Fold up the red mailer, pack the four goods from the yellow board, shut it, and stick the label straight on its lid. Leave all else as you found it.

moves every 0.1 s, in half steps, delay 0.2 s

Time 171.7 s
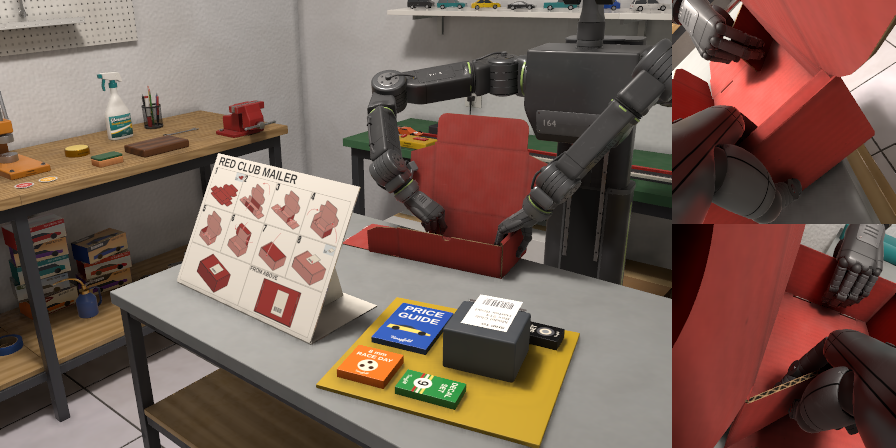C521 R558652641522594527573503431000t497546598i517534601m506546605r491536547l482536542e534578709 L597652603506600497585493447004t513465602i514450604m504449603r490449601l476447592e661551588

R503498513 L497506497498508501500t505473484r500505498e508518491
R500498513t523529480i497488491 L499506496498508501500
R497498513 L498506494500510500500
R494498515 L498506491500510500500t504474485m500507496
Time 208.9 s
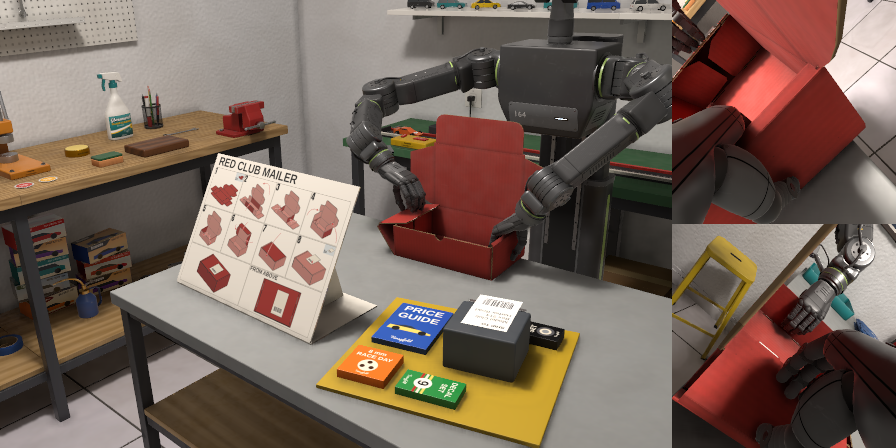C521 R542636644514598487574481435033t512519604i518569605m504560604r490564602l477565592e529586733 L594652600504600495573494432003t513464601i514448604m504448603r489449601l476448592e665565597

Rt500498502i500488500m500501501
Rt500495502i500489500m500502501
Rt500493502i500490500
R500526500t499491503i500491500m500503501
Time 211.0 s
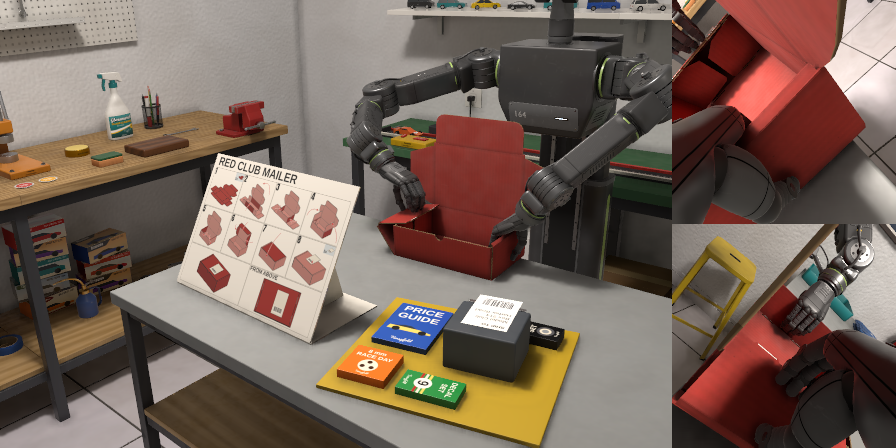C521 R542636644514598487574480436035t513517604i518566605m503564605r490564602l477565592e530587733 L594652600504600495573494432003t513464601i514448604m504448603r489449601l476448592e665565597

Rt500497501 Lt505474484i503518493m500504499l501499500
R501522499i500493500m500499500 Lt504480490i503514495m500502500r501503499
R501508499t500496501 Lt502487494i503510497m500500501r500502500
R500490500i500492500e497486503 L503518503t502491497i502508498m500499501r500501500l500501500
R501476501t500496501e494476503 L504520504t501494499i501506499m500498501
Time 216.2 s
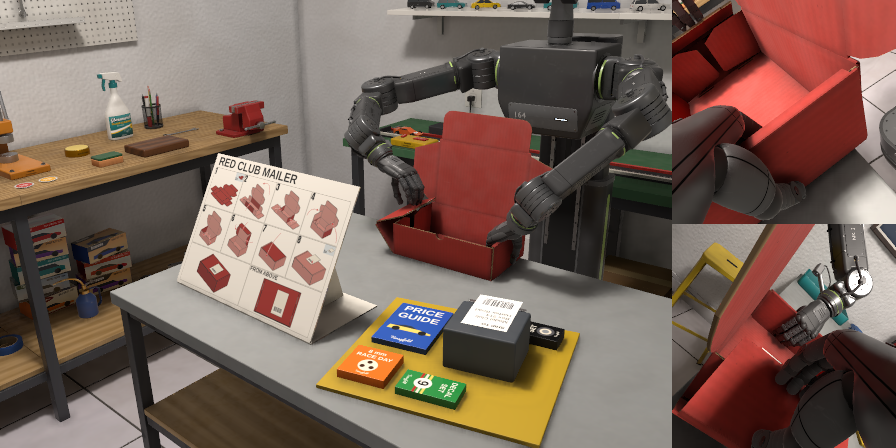C521 R541632643518597484573475436046t513510604i518569605m503569605r490569602l477571592e529586734 L593653600519597513572495431007t514468604i517450605m504449604r489449602l477452592e658574599

R485522505467502465500i500499500 L506504503491494510500
R496526504472502469500i500498500 L506504503486494512500
R506526500476500473500 L504502504485494513500
R518524489482500481500 L504502501485494513500
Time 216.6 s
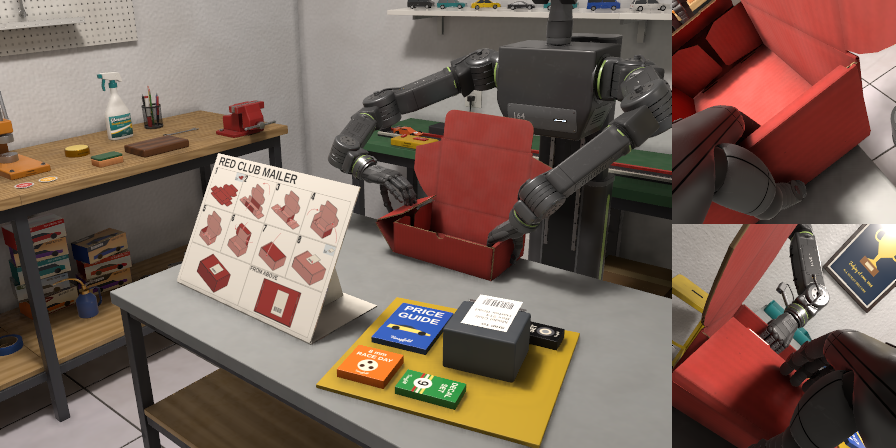C521 R536634642538586467565450443062t513502605i518578605m503577605r490577602l477577591e532595734 L592654599514599508575495434006t515468604i517450605m504449604r489449602l477452592e662571598

R526522483488500486500 L503502503485494513500
R533518479m501500500 L501502501488496510500
R533516479
R534512477501500501500
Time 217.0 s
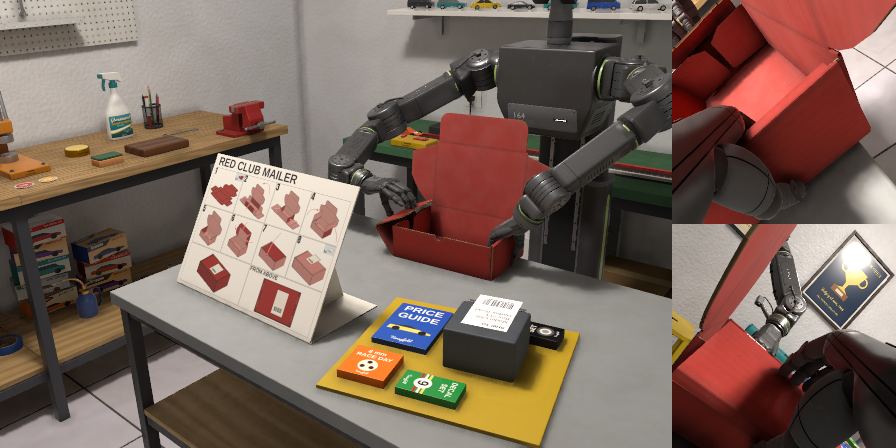C521 R538638640549576457557435450062t513502604i518577605m503577605r490577602l477577591e535602732 L593654599507600500577495437006t514468604i517450605m504448605r489449602l477451592e666568597

R532510477503500506500e511512485
R530508479505500507500e511512485
R529506480506500508500e509510487
R521504486
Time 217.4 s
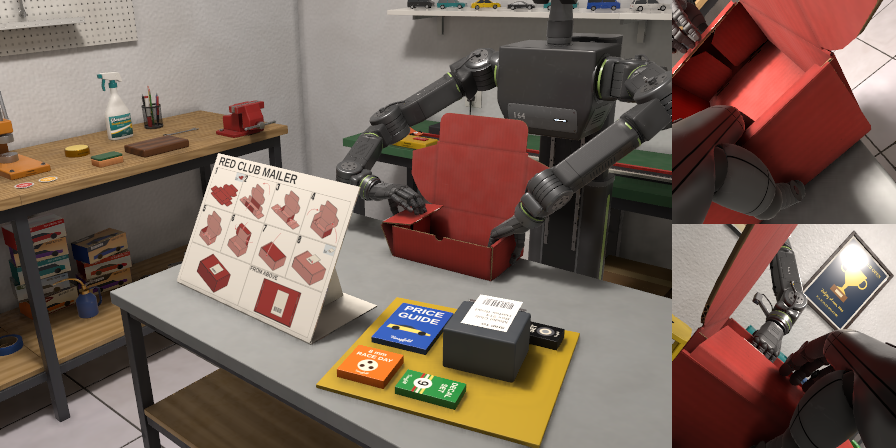C521 R543640636549576457557435450063t512501604i518577605m504577605r490577602l477577591e537604730 L593654599504600496578495437006t514468604i517450605m504448605r489449602l477451592e667567597

Rt500502500
Rt500503501
hold
Rt501504501
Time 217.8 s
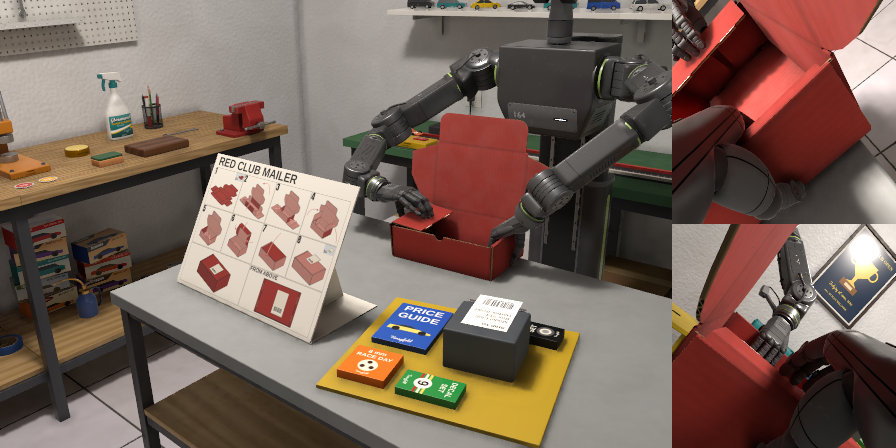C521 R546641634546579459559438448064t512500604i518577605m504577605r490577602l477577591e537606729 L593654599504600497578495437006t514468604i517450605m504448605r489449602l477451592e667567597

hold
Rt500504500i500498500m499499500r500495500l500497501
R503500500500500500500t500508500i500496500m500498499l500496501 Lt501492497i500506498r500501500l500502499
R504502498504500504500 Lt502485494i500510497m500502499r501502500
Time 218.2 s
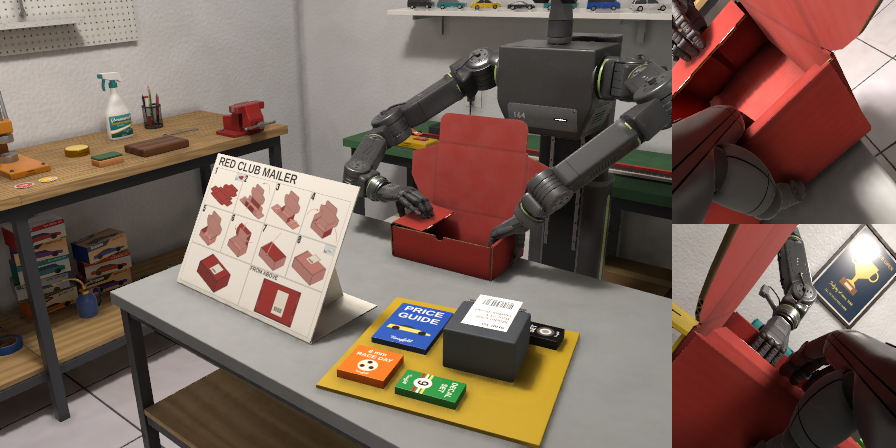C521 R546641634546579459559439448063t513501605i518577605m504577605r490577602l477577591e537606729 L593654599504600497578495437006t514468604i517450605m504448605r489449602l477451592e667567597

R504506498510500512500t500508500i500496500m500497500r500497500l500498500 Lt502479491i499512495m500504498r501502499
R508516497522500526500t501508500i500496500m500497500r500497500l499499499 Lt502479491r500503499
R510528495533498538500i500495500r500496500l499500499
R508530497533498538500t501507500i500495500m500496500r500496500l499500498 Li500512496r500501500
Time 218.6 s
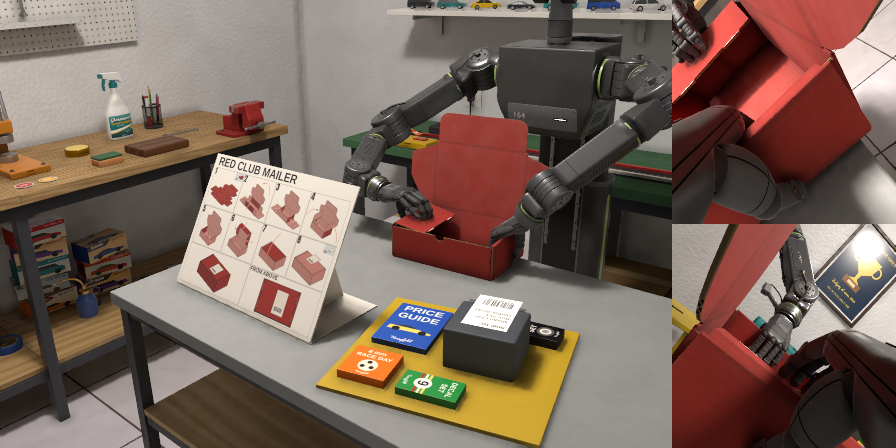C521 R546642634544581461560441446057t512504605i518574605m504575605r490572602l478570593e537605728 L592654599504600497578495437005t514467604i518450605m504449604r490450602l477452592e667567597

R506526497525498531500t501507500i500496500m500496500r500496500l499499498 Lr500502500
R503520500519498523500t501507500i500496500m500496500r500499500l499498498
R501516501517498520500t500507500i500496500m500496500r500499500l499498499
R500516503516498518500t500508499i500496500m500496500r500499500l500498500
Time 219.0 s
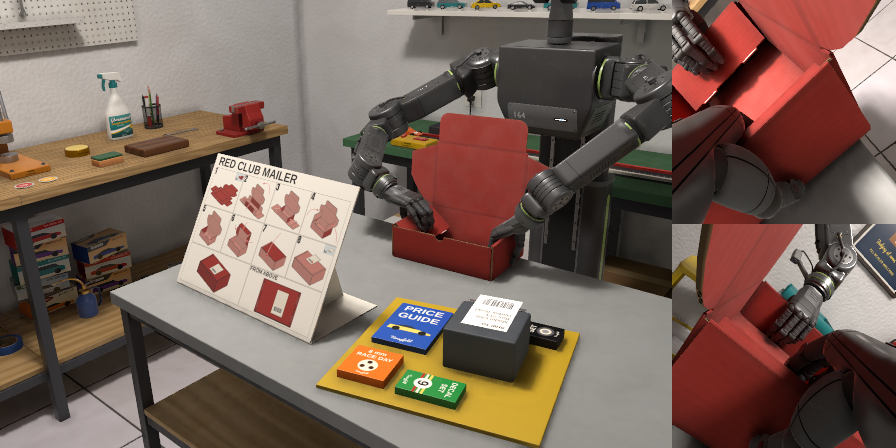C521 R547646634529592475570462439049t512508605i518569605m504571605r490568602l478567593e535600726 L593654599504600497578495437005t514467604i517450605m504449604r489450602l476452592e667567597

R500514503515498516500t501509499i500495500m500496500l500497500 Lr501503499
R500512503513498515500t501510499i500494500m500496500r500499500l500497500
R500510503511496515500t501510499i500493499m500495500r500498500l500496500
Rt501511499i500493499m500495500l500496500
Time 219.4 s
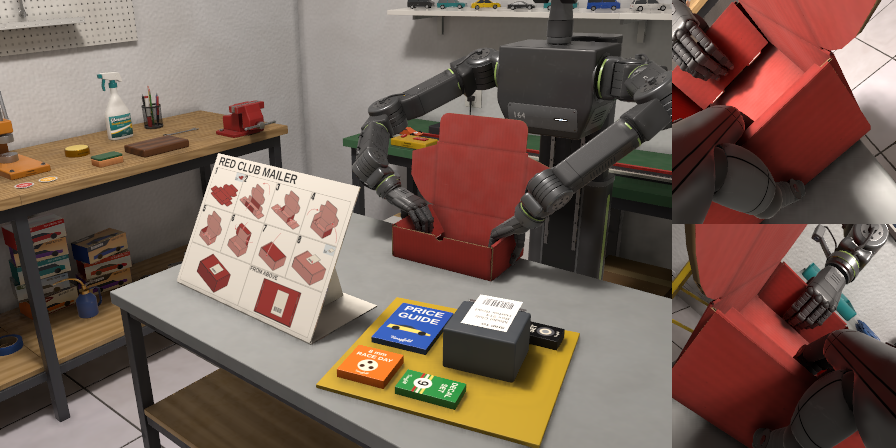C521 R546649634518597485574477437039t513514604i518565605m504566605r490567602l477565592e534597724 L593654599504600497578495437005t514467604i517450605m504449604r489450602l476451592e667567597

Rt501512498i500493499m500495500r500498500l500496500
R503502500501500501500t501513497i500494499m500496499r500498500l500496500
Rt500509499i500496500e501496493
Rt500505499i500499500m500499500
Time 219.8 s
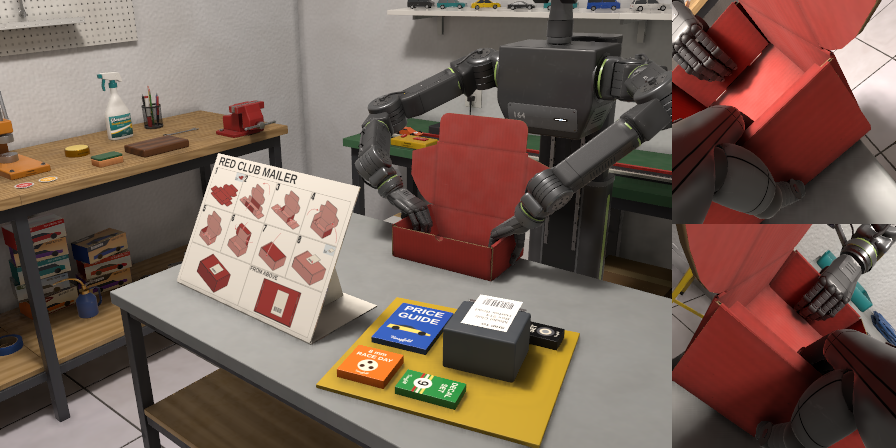C521 R545651635511599491576486437027t513519604i518558605m504560605r490565602l477560592e534595722 L593654599504600497578495437005t514467604i517450605m504450604r490450602l476452592e667567597

Rt500502500i500501500m500501501r500499500
Rt500501500i500502500
hold
R503504500504500504500t500509498i500497499m500499499r500498500
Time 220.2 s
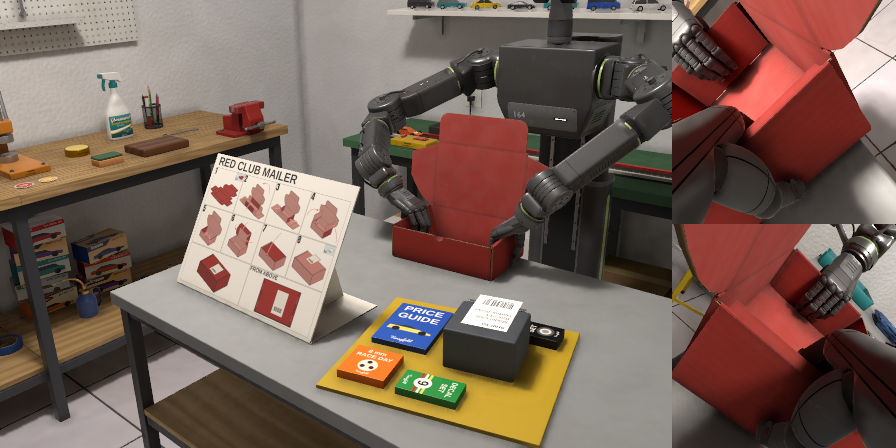C521 R545651635510599491576487437025t513519604i518557605m504558605r490563602l477557592e534594722 L593654599504600497578495437005t514467604i517450605m504450604r490450602l476452592e667567597

R501508501512500514500t501518496i500492499m500496499r500497499
R501510501517500520500t502523493i500490497m500495498r500497499
R501510501517500520500r500497499 Lt503479490m500502499l502502499
R504508501514500518500t502520493i499492498m500495499r500498500l500497500
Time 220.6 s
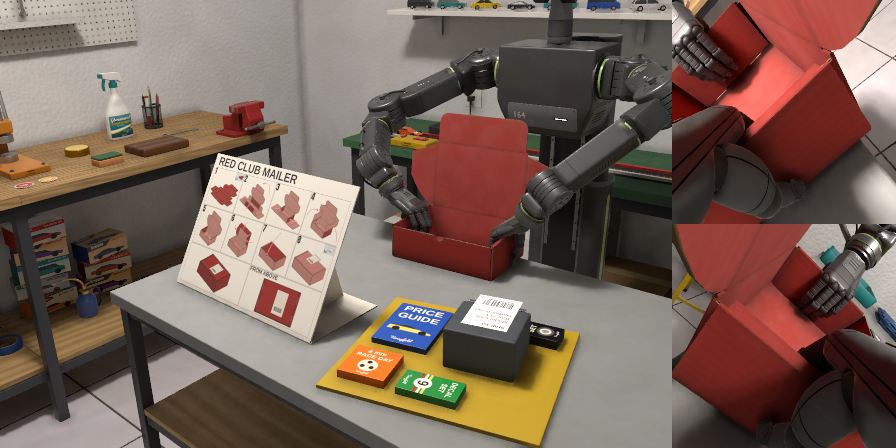C521 R545651635508600494576490436023t513521604i518556604m504558604r490561602l477557592e534594721 L593654599504600497578495437005t514467604i517450605m504450604r490450602l476452592e667567597

R503506503512498514500t502517494l500496500
R503504503508498510500t502516495m500497500r500499500 Lm500501500l500501500
R501502501t502516495i500496499m500497500r500499500l500497500
R501502501t502516495i500496499m500497500l500497500
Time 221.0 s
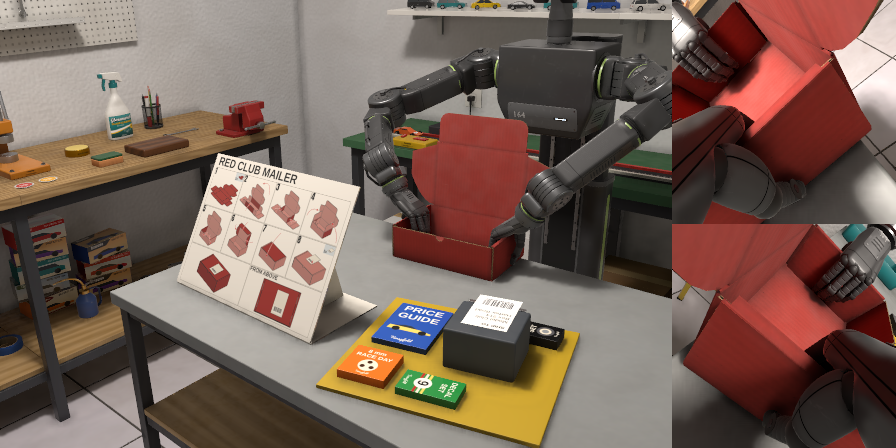C521 R544652636498600502577503436010t513528602i517549603m504553603r490559601l477556592e534591719 L593654599504600496578495437005t514467604i517451605m504450604r490451602l478452591e667567597

R500502503i500495499r500499500
Ri500493498m500497499r500499500l500497500
Rt502515495i500492498m500496499r500499500
Ri500491497r500499500
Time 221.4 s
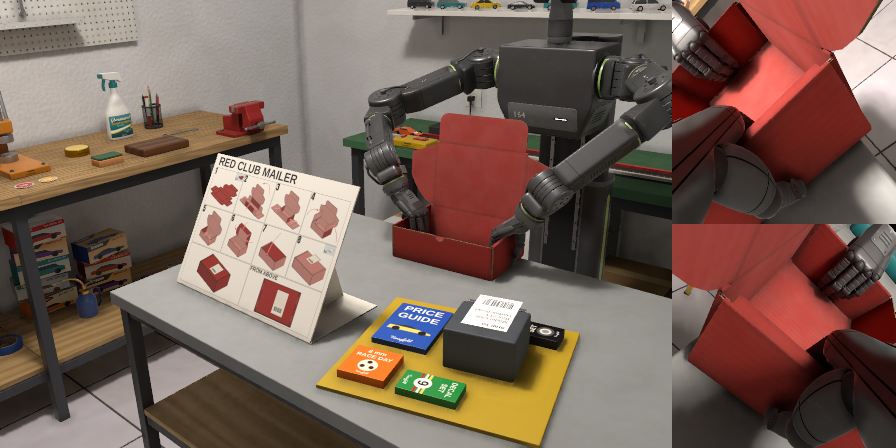C521 R544652636494600504577507436005t513531602i517548603m504550604r490557601l477551592e534590719 L593654599504600496578495437005t514467604i517451605m504449604r490451602l477452592e667567597

Ri500491497m500495498r500499500
Rt502516494i500490497m500495498r500499500l500499500
Rm500494498r500499500
Rt502517493
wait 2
R500506503505500494500t501515494i499493497m500495498r500499500l501498500
R500504503512500490500t501511496i499495498m500496498
R500506503519500485500t501509497i499496498m500497498
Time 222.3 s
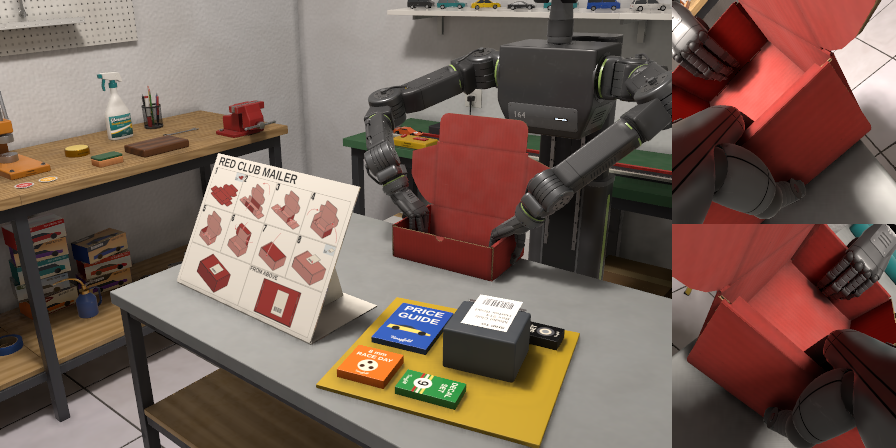C521 R544652636494600504577507437004t513531603i518548604m503549604r490555601l477549592e534590719 L593654599504600497578495437005t514467604i517451605m504449604r490451602l477452592e667567597

R501508501522500482500t501507498l500499499
R500510500522500482500t501506499i500496499m501497499
R500514500522500482500t501505499i500497499
R499516501522500485500i500498500m500498500l499501500e529504445
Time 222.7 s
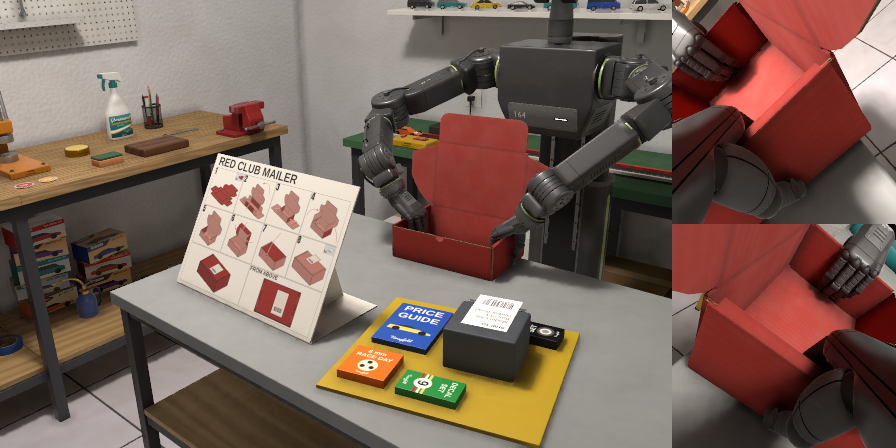C521 R544652636503599514578507437005t512530603i517548604m503549603r490554601l477548592e536590714 L593654599504600497578495437005t514467604i517451605m504449604r490451602l477452592e667567597

R499518501521500486500e531502445
R497524503515500489500i500499500m500499500r500501501e526502454
R497528503512500490500i500498499m500500501e527508462
R497532503
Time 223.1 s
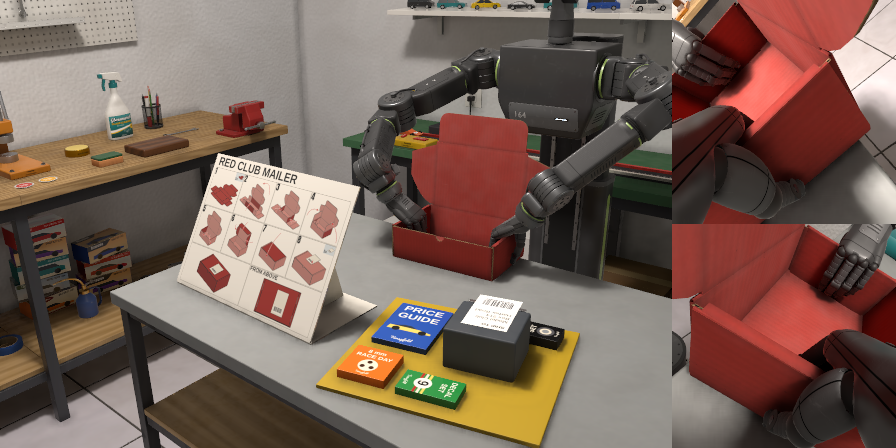C521 R544653636510597524578507438006t512529604i517548605m503548604r490554601l477549591e539591707 L593654599504600496578495437005t514467604i517450605m504449604r490450602l477452592e667567597

R499534504r500499500
R499534504
hold
Rr500499500
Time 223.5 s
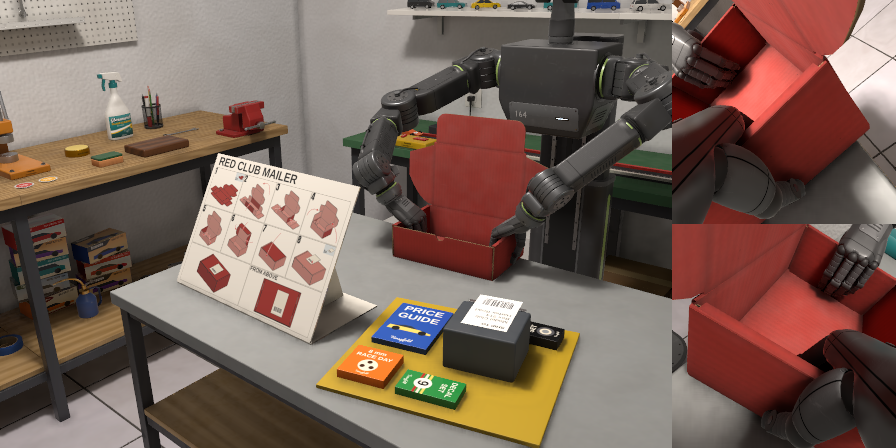C521 R544653636509597523579507439007t513528604i517547604m503548605r490555602l477549591e540590704 L593654600504600496578495437005t514467604i517450605m503449604r490450602l477452592e667568597

hold
hold
R499522507t500504499i500499500 Lt502489496i500507498r500502499l500501500
R499514507t499500500i500501500 Lt500501500i500501500m500501500r500501500l500501500
R499506507t500499500m500501500r500502500l500501500e512496478 Li500499500m500499500r500499500l500499500
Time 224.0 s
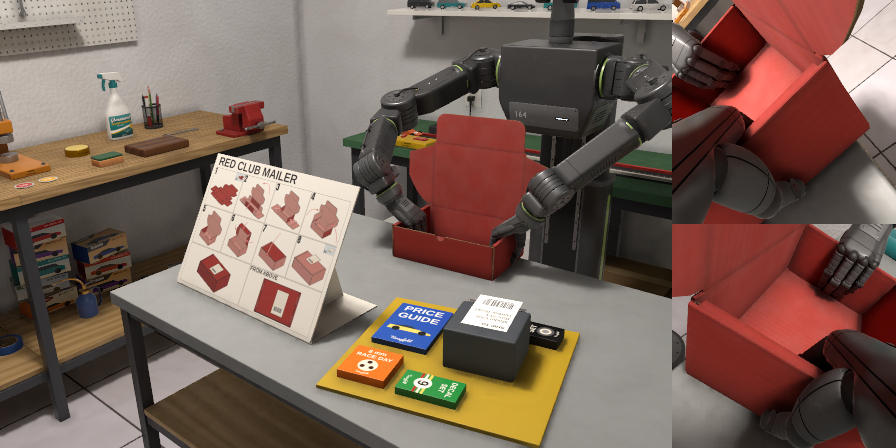C521 R544653636509597522579507439007t513528604i517547604m503548605r490554602l477549591e540590704 L593654600504600496578495437005t514467604i517450605m503449604r490450602l477452592e667568597

R499498507510502492500t500498500i500502500m500502500r500503500l500502500e502488489 Lt500501500i500498500m500498500r500498500l500498500
R499480507490502505500t500498500i500503500m500503500r500504500l500503500 Lt500501500i500498500m500497500r500497500
R500456508470502516500t500497500i500503500m500504500r500503500l499503500 L500498500t500502500i500497500m500497500r500497500l500496500
R501426511458502519500t500492500i500510501m500510500r500508500l500509500 L503482503t499508500i500495499m500495500r500495500l500493500
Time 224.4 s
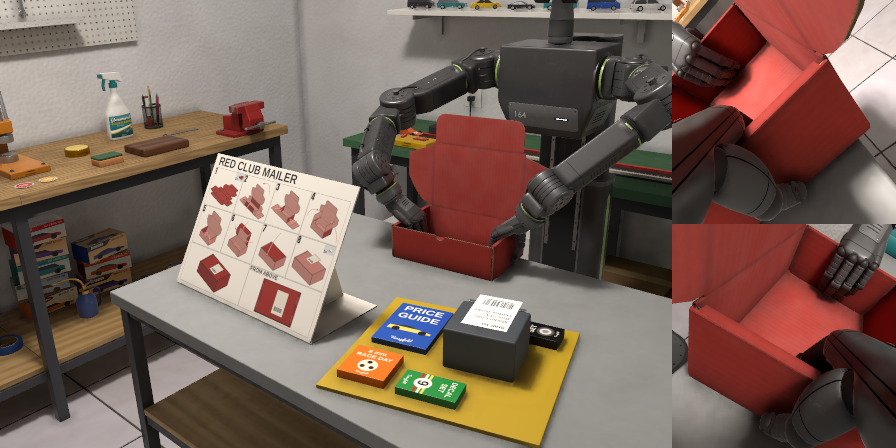C521 R544653636510597524579507439010t513526604i517548604m503550605r490556602l477551591e540588704 L593654599504600497578495437009t514469604i517448606m503448604r490449602l477450592e667568597

R499404513461504513500t500488500i500514501m500514500r500511500l500511501 L503468506i500494499l500493500
R490398520470508503500i500513501r500508500l500511500 L504460504503498506500i500497500m500499501r500497500l500494500
R476402529481514494500r500503500l500509500 L503466503509498511500t499503501m500500501l500497500
R451416553485524489500 L504476498515496519500i500501501
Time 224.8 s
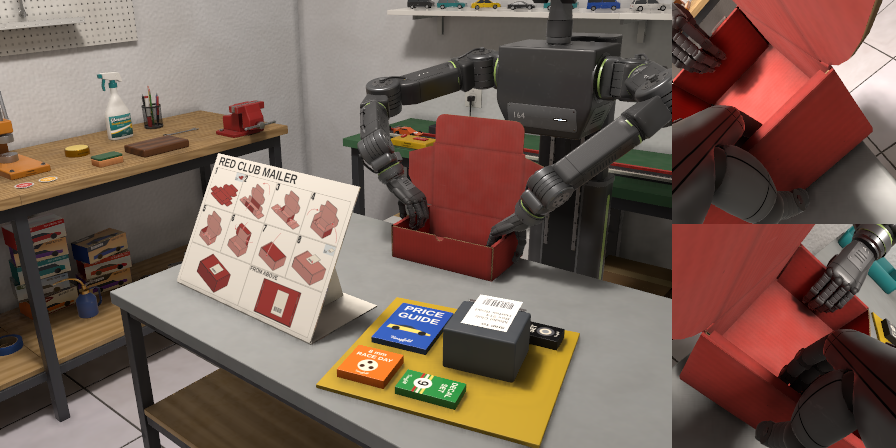C521 R543641636500600503577502437031t513517604i517560605m503561605r490566602l477561592e532582718 L592651599504600496578495437020t513476604i518443605m503443604r490444602l477443592e668566596

R433430579488534486500 L503484500519496523500i500501500
R417442603485542487500i500501500e486480634 L506488500523496529500
R413452619488546486500 L507490501523496529500
R415460628492548488500 L507494501515496522500
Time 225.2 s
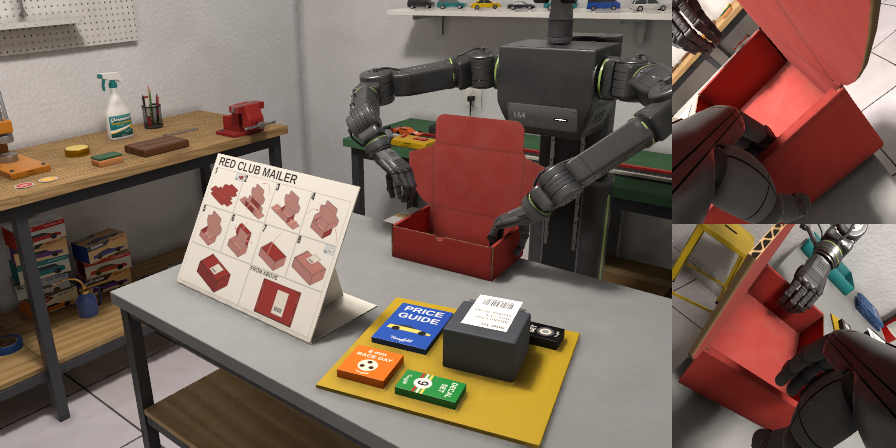C521 R534627645504600494567492426039t513513604i517565605m503565605r490567602l477568592e528578733 L592647599493600505579508439022t513478605i518443605m503443605r490443602l477441592e674567596

R423468632497550489500
R430476639499550489500
R437482643504550490500
R443488648507550490500
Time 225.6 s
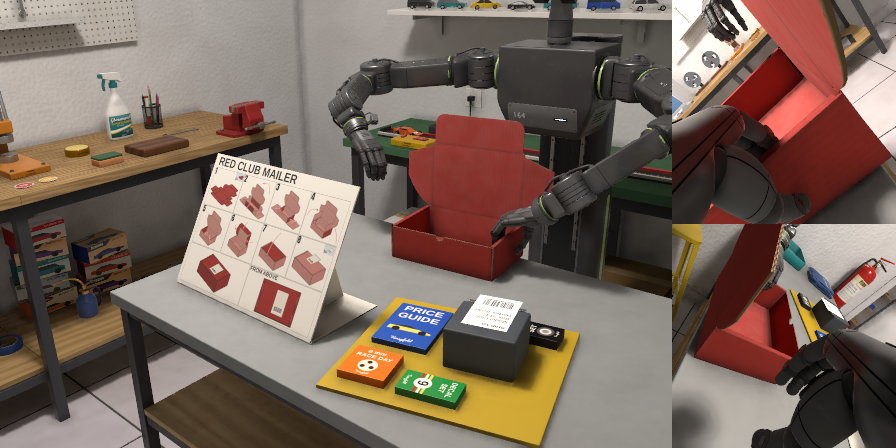C521 R520621666508599486543484411040t513513604i517566605m503565605r490567602l477568592e529574758 L593646599482597513578522442022t513478605i518443605m503443605r490443602l477441592e680574595

R450490641508548491500
R466492602505534494500
hold
hold
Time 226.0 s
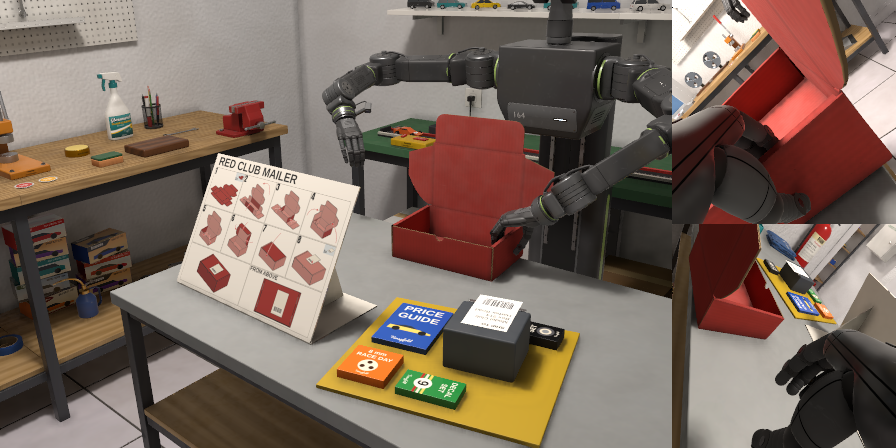C521 R512619688510599486518485403040t513513604i517566605m503565605r490567602l477568592e537572780 L593646600482597513578522442022t513478605i518443605m503443605r490443602l477441592e681574595

R501500501503502500500
hold
hold
hold
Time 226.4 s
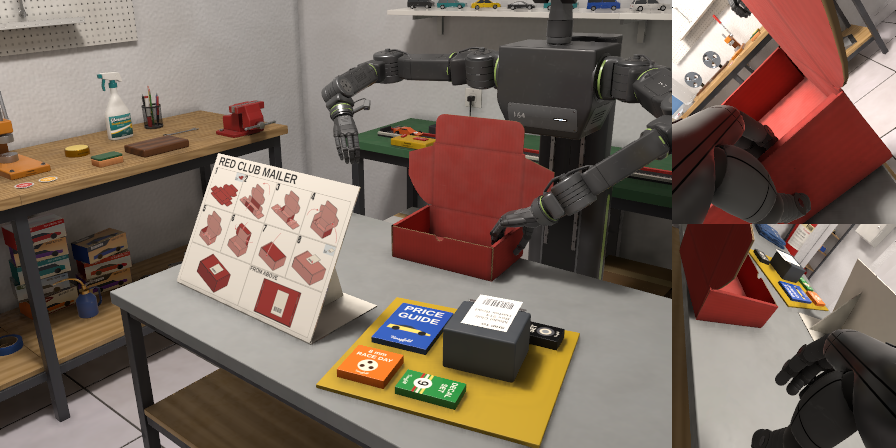C521 R509618694510599487509486401040t513513604i517566605m503565605r490567602l477568592e540571785 L593646599482597513578522442022t513478605i518443605m503443605r490443602l477441592e680574595

hold
hold
L503498500
R503498503
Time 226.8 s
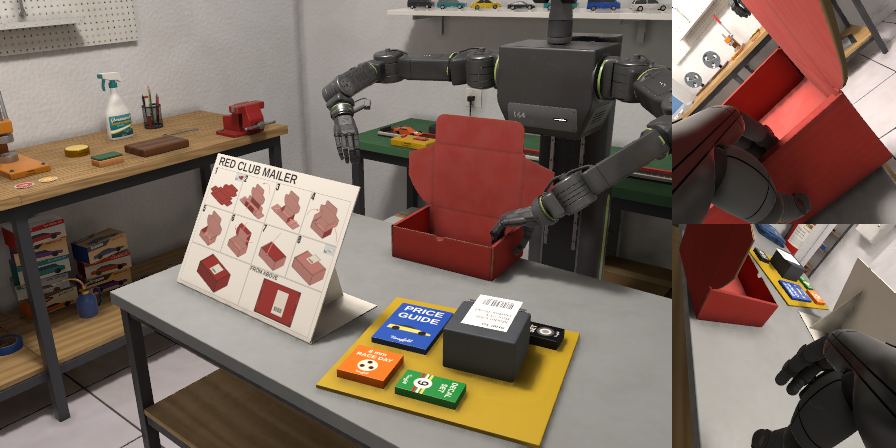C521 R509618694510599487509486401040t513513604i517566605m503565605r490567602l477568592e540571785 L593646600482597513578522442022t513478605i518443605m503443605r490443602l477441592e680574595

hold
hold
hold
hold
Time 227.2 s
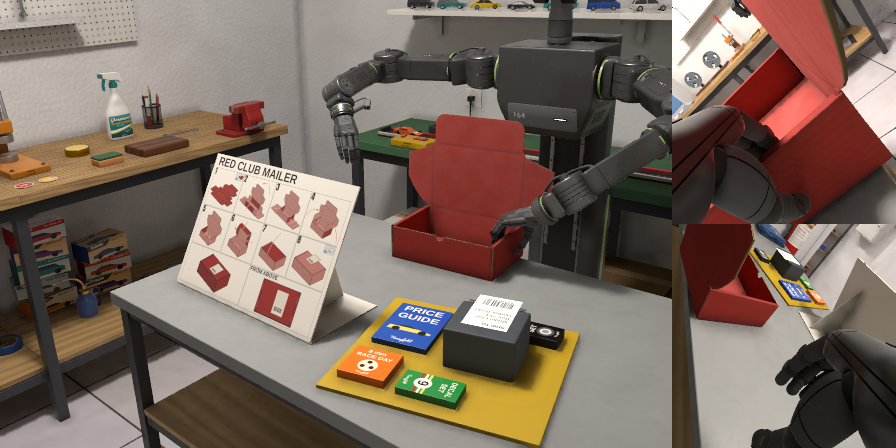C521 R509618695510599487509486401040t513513604i517566605m503565605r490567602l477568592e540571785 L593646600482597513578522442022t513478605i518443605m503443605r490443602l477441592e681574595

L500498497506500505500t500493500i500505500m500505500r500505500l500505500
L500496494509500511500
L501496493509500511500t500493500i500505500m500505500r500505500l500505500
Lt500495500i500505500m500505500r500505500l500506500
Li500505500m500505500r500505500l500505500
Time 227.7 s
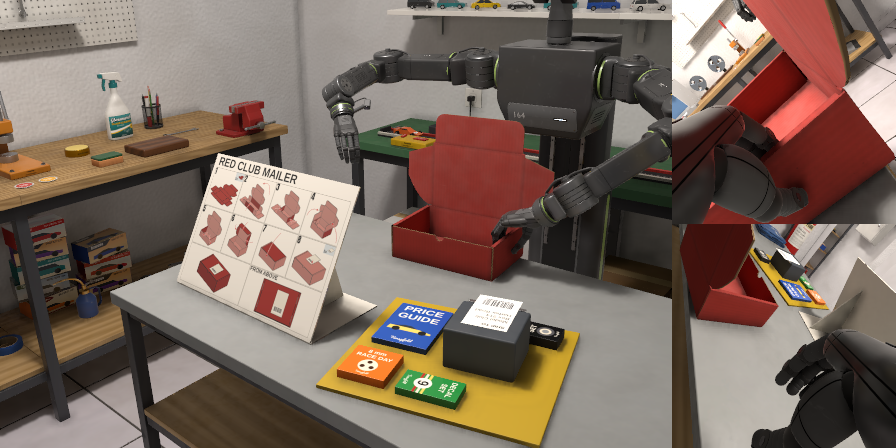C521 R509618695510599487509486401040t513513604i517566605m503565605r490567602l477568592e540571785 L592646599480597515578525442014t513473605i518447605m503447605r490447602l477445592e681575595

Lt500493497i500502499m500501499r500505500l500501500
L502500507500494500500t501482493i500506497m500502498r500503499l500502499
L501500514500486500500t502479491i500507497m500502498r500503499
L501498523499476501500t502479491i499508497m500504498r500504498
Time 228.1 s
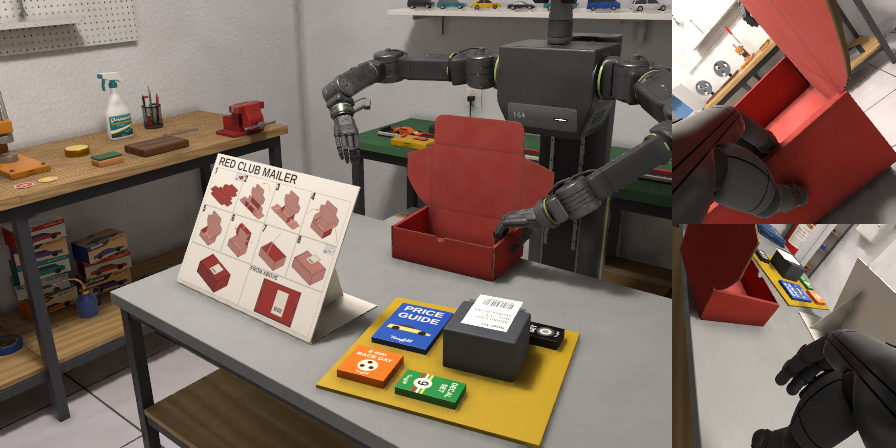C521 R509618695510599487509486401040t513513604i517566605m503565605r490567602l477568592e540571785 L592645599477596517577529443008t513472606i518451605m503451606r490451603l477449592e682577595

L498498528500470503500t502477489i499512495m500505497
L496498534501466501500t502476489i499513495r501505498l501501500
L492498539501462501500i500514494m501506498
L488498543500458500500r501503499
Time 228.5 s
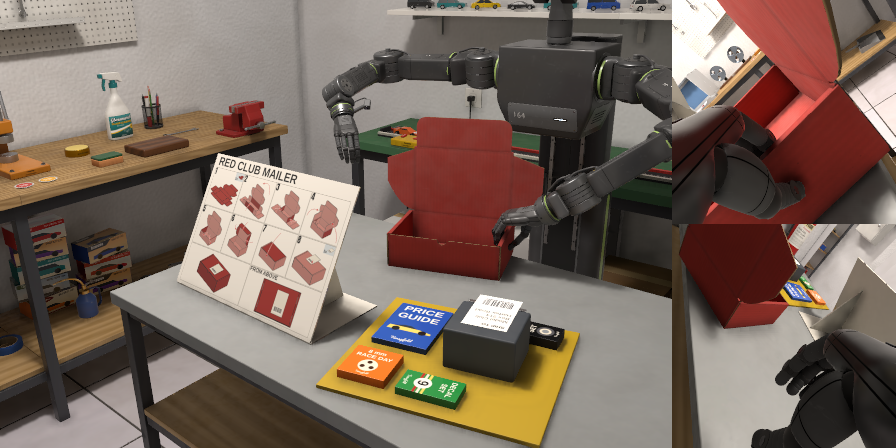C521 R509618695510599487509486401040t513513604i517566605m503565605r490567602l477568592e540571785 L592646602474596514584529454005t514468604i517450605m503451604r489452602l476450591e685575595

L484498547500456500500l500501500
L480496552500454500500
L477496555501452501500
L471496555500448503500
